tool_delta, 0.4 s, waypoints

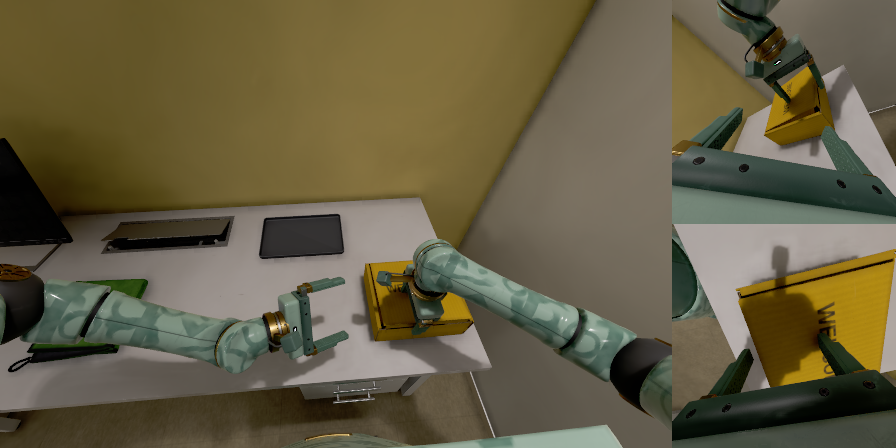R 178 604 275, -1 100 7, -9 -7 99, 91. L 8 528 239, 87 26 42, 7 78 -62, 110. Base. Head -5 48. Camera 703, 0 74 67, 100 0 0

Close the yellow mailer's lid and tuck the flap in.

R500497510507499500499 L500500500 B500500500 E497500
